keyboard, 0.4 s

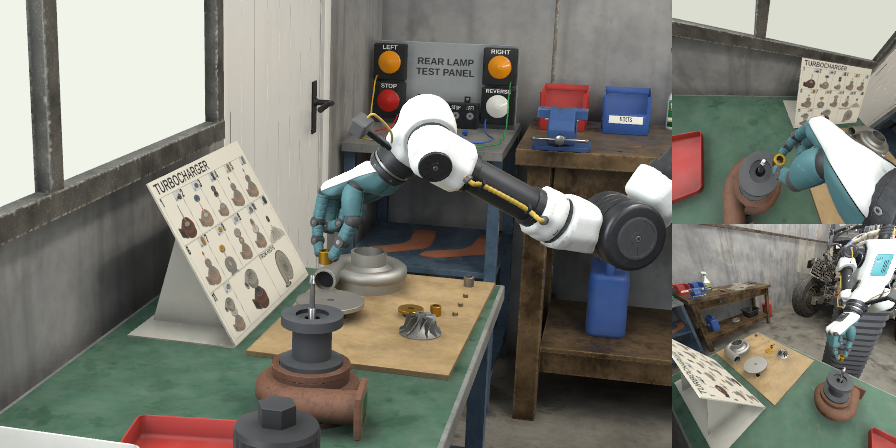R -3 421 1504, -26 94 -23, -66 0 75, 6, tips 15 33 124, 16 62 125, 6 45 63, -10 43 56, -22 42 51. Base. Camera 655, 0 25 97, 100 -2 0

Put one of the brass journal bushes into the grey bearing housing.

> a10 f3 s9 x6
